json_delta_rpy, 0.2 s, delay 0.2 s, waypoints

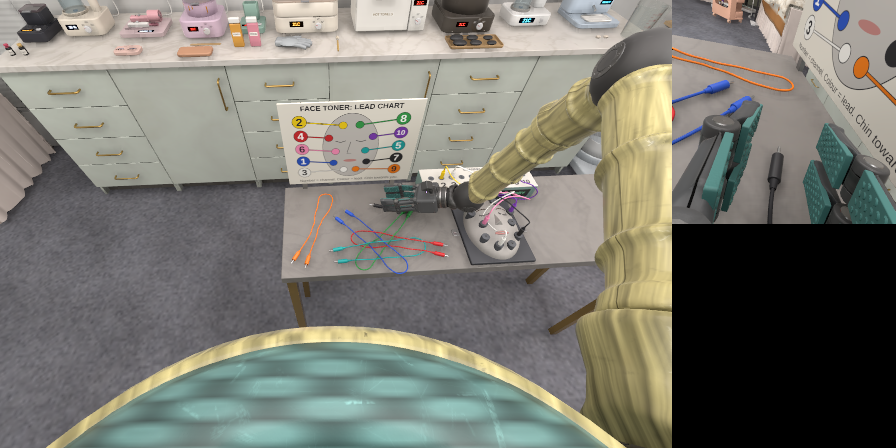R 784 -168 57, 26 91 -33, 96 -28 0, 44. Base. Camera 125 -1 807, 60 0 -80, 0 -100 0

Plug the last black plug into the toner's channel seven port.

{"arm": {"position": {"x": 7.7, "y": 14.6, "z": -22.9}, "rotation": {"roll": -0.2, "pitch": 0.0, "yaw": 0.1}, "grip": 0.23}}
